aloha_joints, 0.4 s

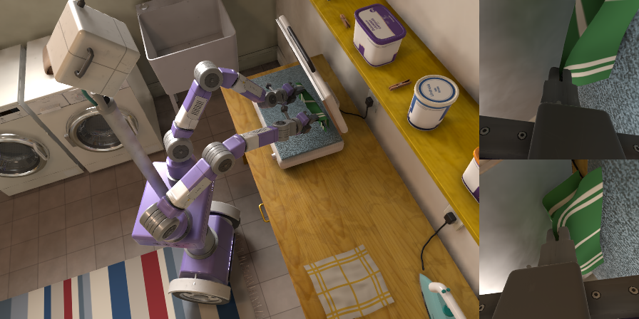R joints -51 78 -20 50 72 6 32, 595 381 213, 61 66 -43, -42 -19 -89, 2. L joints 27 25 -3 107 -144 37 42, 527 548 211, 62 66 -43, -41 -19 -89, 2. Torso joints 203. Camera 555 -666 1529, -17 52 -84, 98 12 -13
[0.475, 0.444, -0.055, 1.868, -2.520, 0.639, 0.732, 0.02, -0.885, 1.369, -0.352, 0.875, 1.255, 0.105, 0.559, 0.02, 0.203]

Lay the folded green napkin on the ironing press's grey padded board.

[0.481, 0.453, -0.050, 1.878, -2.538, 0.655, 0.750, 0.00, -0.783, 1.341, -0.106, 0.920, 1.217, -0.012, 0.381, 0.00, 0.203]
